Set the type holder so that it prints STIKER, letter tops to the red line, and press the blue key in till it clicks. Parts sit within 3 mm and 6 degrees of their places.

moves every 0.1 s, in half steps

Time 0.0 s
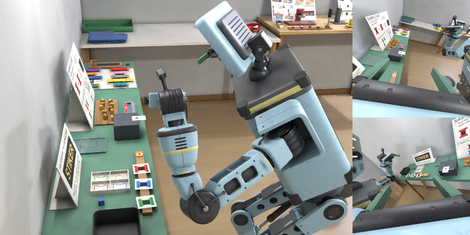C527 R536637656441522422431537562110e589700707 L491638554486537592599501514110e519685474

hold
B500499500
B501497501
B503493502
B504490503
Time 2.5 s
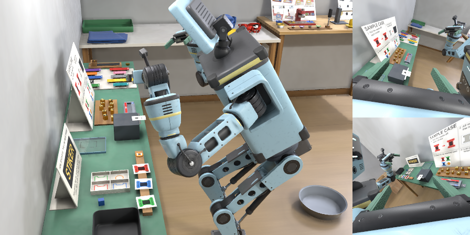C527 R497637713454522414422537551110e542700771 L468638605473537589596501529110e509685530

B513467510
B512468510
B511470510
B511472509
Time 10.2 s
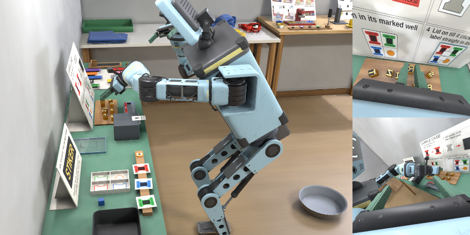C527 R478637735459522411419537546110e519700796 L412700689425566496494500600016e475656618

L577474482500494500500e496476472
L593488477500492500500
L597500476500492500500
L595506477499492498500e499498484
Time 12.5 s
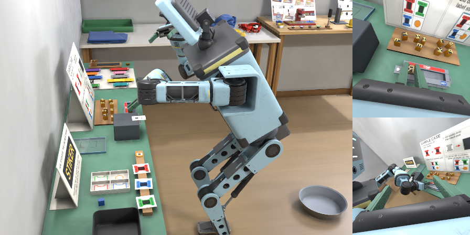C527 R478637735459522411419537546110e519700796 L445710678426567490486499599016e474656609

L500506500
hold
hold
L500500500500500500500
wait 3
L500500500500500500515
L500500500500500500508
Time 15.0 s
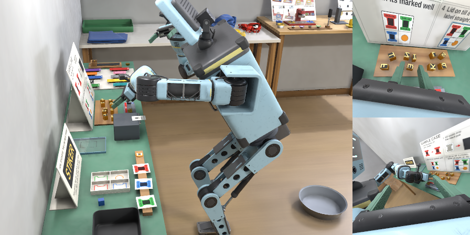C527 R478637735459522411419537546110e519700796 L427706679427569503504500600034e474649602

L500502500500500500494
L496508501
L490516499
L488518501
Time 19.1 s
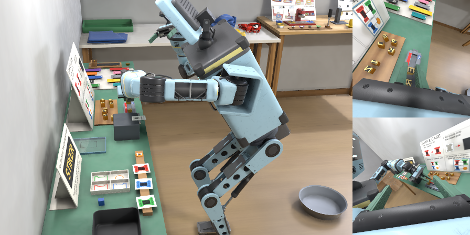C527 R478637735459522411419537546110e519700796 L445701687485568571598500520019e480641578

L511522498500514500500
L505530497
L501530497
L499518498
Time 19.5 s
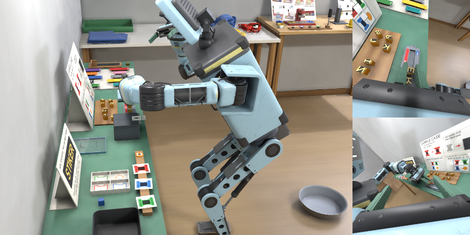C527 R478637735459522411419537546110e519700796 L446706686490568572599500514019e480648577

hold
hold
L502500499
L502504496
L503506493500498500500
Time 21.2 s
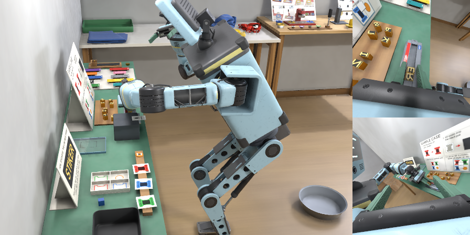C527 R478637735459522411419537546110e519700796 L446711684489569572599499515027e480649576

hold
L501496497
L502478492
L503462483
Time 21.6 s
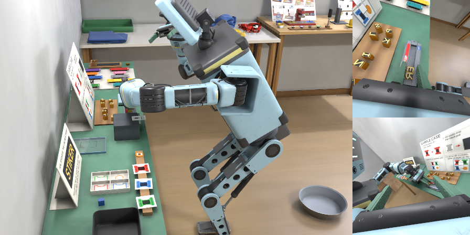C527 R478637735459522411419537546110e519700796 L447708683489569572599499515027e480648575

L499454477500496500504
L496452472501490502506
L490452449500478500500
L487452430500470500500
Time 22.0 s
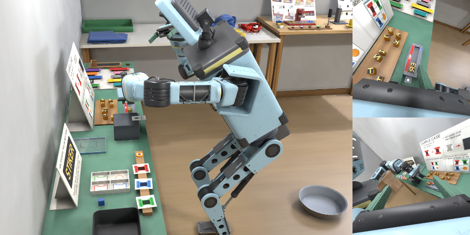C527 R478637736459521411419537546110e519700796 L445698674481569570596500527033e484639568

L486454425500468500500
L488456428500470500500e545442456
L489462440500474500500e538454467
L490470449500480500500e533470471
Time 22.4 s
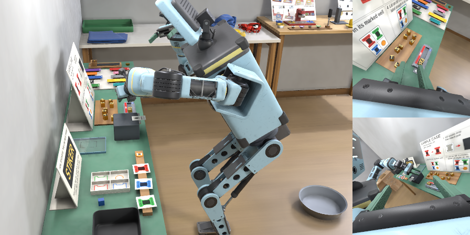C527 R478637735459521411419537546110e519700796 L442689659466568565589500547033e493628559

L492478460500484500500
L494484470500488500500
L498492487
hold
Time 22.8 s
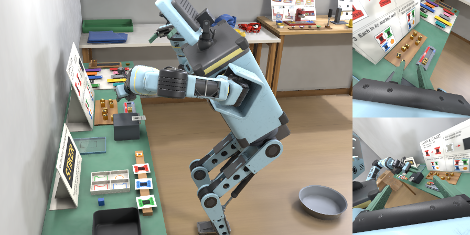C527 R478637735459522411419537546110e519700796 L441686654462568562585500552033e498625555

hold
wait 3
R497502499
R493504497501500497500
R489506495499500496500e493500497
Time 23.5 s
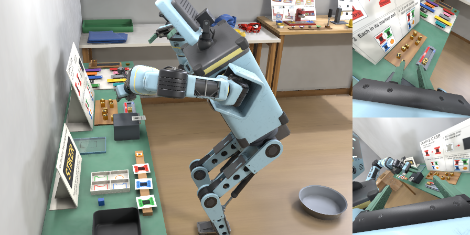C527 R478637735459522411419537546110e519700796 L441686654462568562585500552033e498625555

R486508493500502493500e487502494
R480510492502502492500e485500496 L499500498
R479512490502502492500e485500496
R475516488501504490500e486502493
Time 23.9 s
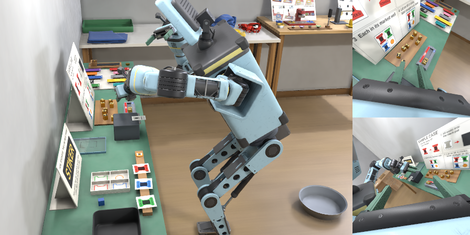C527 R474640733460525412422541547110e516700795 L441686654462568562585500552033e498625555

R473518484501504487500e480500492
R469520482503504486500e476498492
R467522479504504485500e474498491
R465526476504504485500e473498489
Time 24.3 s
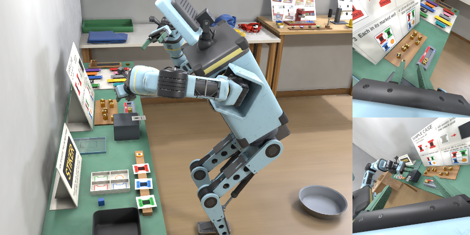C527 R467644729460531414429548551110e511700793 L441686654462568562585500552033e498625555

R462528472504504485500e472500487
R461530471506506484500e468496488
R462530468508508483500e468494488
R462534465509508482500e467494486
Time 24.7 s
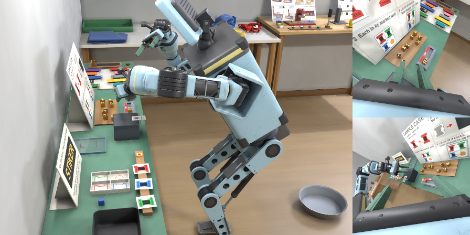C527 R458651723461540417437554556110e504699791 L441686654462568562585500552033e498625555

R464536464511508483500e467492486
R463538462512508485500e466492484
R465540461512510485500e467490483
R466542460514510486500e466488484
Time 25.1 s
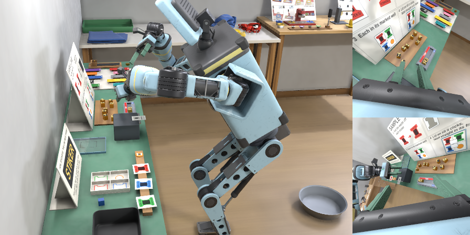C527 R450659715461552424449557564110e497698787 L441686654462568562585500552033e498625555

R469542461516510487500e465486483
R472542461517512489500e466486482
R472544461518514491500e467484483
R474544464519514492500e467484483
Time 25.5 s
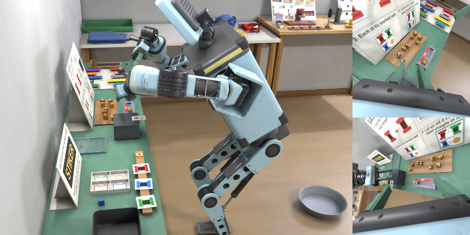C527 R443669706460565435460552576110e489694784 L441686654462568562585500552033e498625555

R476544468517514493500e469482482
R477542469518514495500e470482484
R478542474521514498500e470480484
R479540476520516501500e472478487
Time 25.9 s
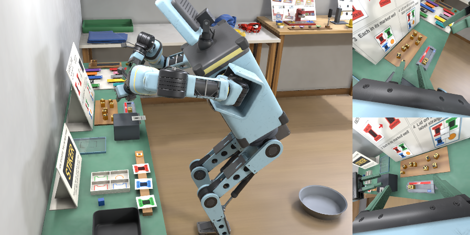C527 R437679700457575450471541587110e482690780 L441686654462568562585500552033e498625555

R481538479518516502500e474478486
R482534483517514503500e477480487
R482532488518514505500e478480488
R484532491517514508500e479478487
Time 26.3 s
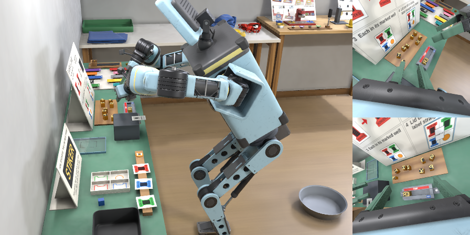C527 R433687696450580467481527594110e477686777 L441686654462568562585500552033e498625555

R486528493516512509500e482480488
R485526496514512507500e483480489
R486522497514512507500e483480489
R486520500514510510500e484480491
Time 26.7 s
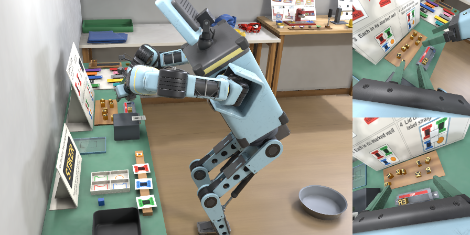C527 R430693695443580481489515598110e473681774 L441686654462568562585500552033e498625555

R487518502512508511500e488482493
R489516502509508511500e491484497
R491512504508508509500e491486494
R491510504508508509500e491488494
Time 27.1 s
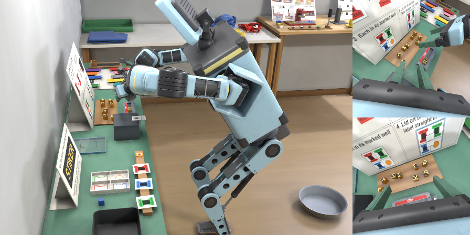C527 R427697696436576492494506600110e470678773 L441686654462568562585500552033e498625555

R492508503507506507500e492488496
R493506504506504506500e495490496
R495506503505502504500e496492498
R497504502503502505500e496494498
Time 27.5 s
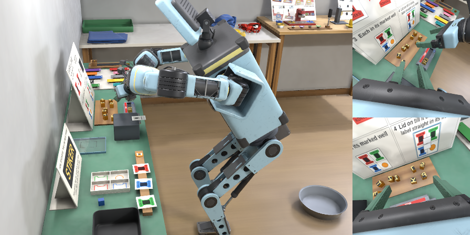C527 R425698697432573498498501600110e469675772 L441686654462568562585500552033e498625555

R498502501e498496501
hold
hold
hold
R497506499500500500460
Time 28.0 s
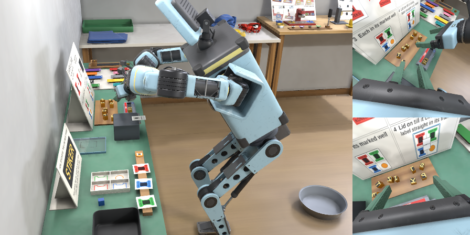C527 R425698697431572499498500600110e469675772 L441686654462568562585500552033e498625555

R496512501500500500460
R494514502500500500460
R494512502500500500460
R493512500501500502460
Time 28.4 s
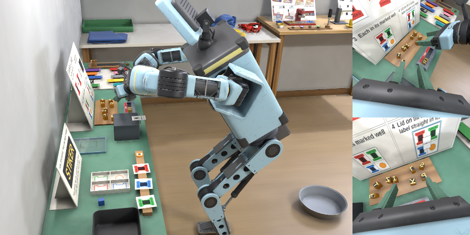C527 R424701697431572499498500600066e469676773 L441686654462568562585500552033e498625555

R493512500501500502462
R496512501
R494512502
R493514500
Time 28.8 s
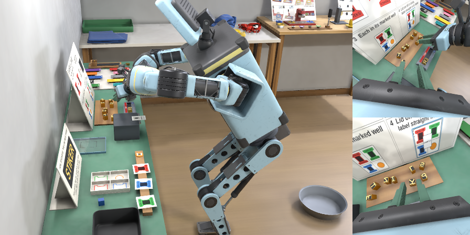C527 R422704698430572499498499600028e470677773 L441686654462568562585500552033e498625555

R490516499
R487520499
R483522499
R480522499
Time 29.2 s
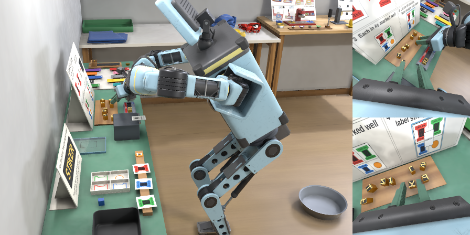C527 R420708697430572499498499600028e470679772 L441686654462568562585500552033e498625555

R483520499
R490514499
R497506499
hold
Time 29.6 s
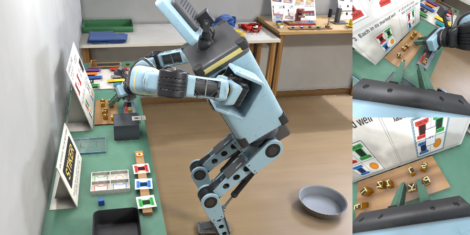C527 R417711698430572499498499600028e471680772 L441686654462568562585500552033e498625555

R502500499500500500472
R500500500
hold
hold
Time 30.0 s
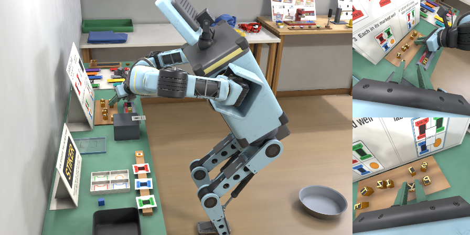C527 R417711697430572499498499600019e471680772 L441686654462568562585500552033e498625555

R500496500
R500478500
R500458500
R503448501500498500500e491472501
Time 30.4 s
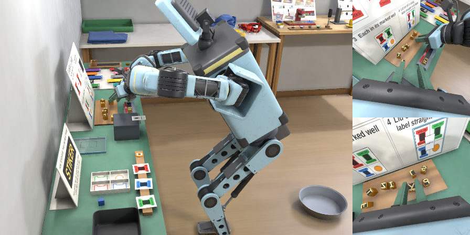C527 R417705697430572499498500600019e470678772 L441686654462568562585500552033e498625555

R504448499500496500500e492470506
R508464497500484500500
R512486492500472500500
R513494491500466500500
